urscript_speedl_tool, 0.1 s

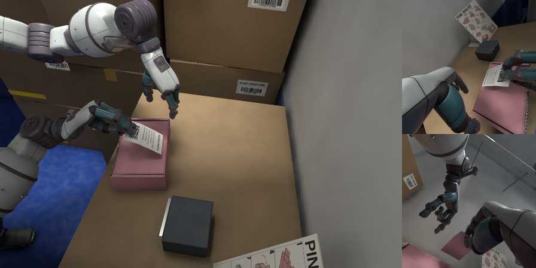R -176 515 482, 93 34 -10, 34 -94 -3, 0, tips 21 48 152, 29 64 154, 6 66 154. L -97 519 589, -10 99 9, -78 -13 61, 51, tips 21 -9 153, 21 -107 155, 9 -54 92. Base. Camera 1415, 4 74 67, 100 -5 0

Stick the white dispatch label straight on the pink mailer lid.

speedl(in_tool([0.003, -0.062, 0.007, 0.00, 0.00, 0.00]), a=5) # right
rq_move(255) # right
set_thumb([0.000, 0.000, 0.000]) # right
set_index([0.000, 0.000, 0.000]) # right
set_middle([0.000, 0.000, 0.000]) # right
speedl(in_tool([0.089, -0.023, -0.005, 0.03, -0.14, 0.55]), a=5) # left
rq_move(143) # left
set_thumb([0.000, 0.045, 0.000]) # left
set_index([-0.003, -0.051, 0.000]) # left
set_middle([0.000, 0.000, 0.000]) # left
set_base([0.000, 0.000, 0.00])
